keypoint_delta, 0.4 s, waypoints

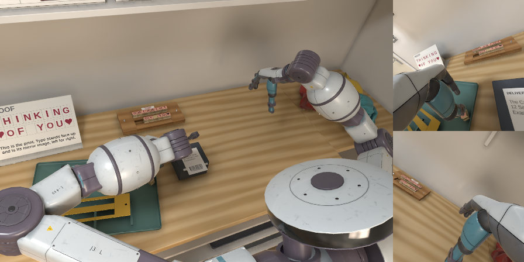R 356 771 950, 0 100 0, -39 0 92, 119, tips 21 -14 152, 30 130 154, 6 130 155. L -53 924 702, 0 100 3, 78 2 -62, 16, tips 22 -33 153, 23 -83 155, 9 -54 93. Base. Camera 1018, 9 72 69, 99 -12 0

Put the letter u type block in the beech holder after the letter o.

R500501500500499500500500500i500500500m500500500 L505527468506499493497500495t500500500i500501500m500500500 B500500500
